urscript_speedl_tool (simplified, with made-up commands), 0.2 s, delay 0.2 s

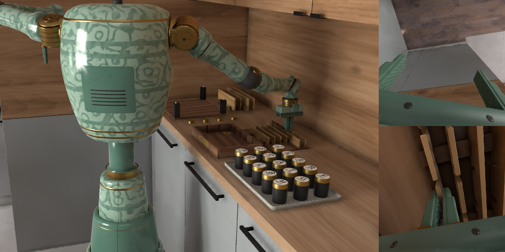R 443 644 1983, 1 100 0, -95 0 -31, 5. L -596 371 2156, 0 100 0, -100 0 6, 110. Base. Camera 674, 0 30 95, 100 -1 0

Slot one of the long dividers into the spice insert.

right: speedl(in_tool([-0.002, -0.002, -0.050, 0.00, 0.00, 0.00]), a=5)
right: rq_move(255)
left: speedl(in_tool([0.000, 0.000, 0.000, 0.00, 0.00, 0.00]), a=5)
left: rq_move(0)
set_base([0.000, 0.000, 0.00])
